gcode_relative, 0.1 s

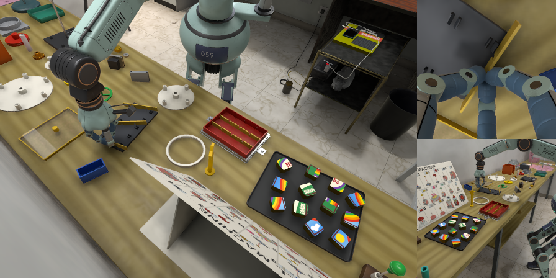R 602 -258 29, 0 0 -100, 96 -29 0, 0, tips 0 -9 146, 5 4 146, -6 4 145. Base. Camera 1027 61 609, -63 -3 -78, -10 99 4

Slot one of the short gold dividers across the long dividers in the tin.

G91 G1 X0.0 Y-0.1 Z3.2 A0.0 B0.0 C0.0 S6.7
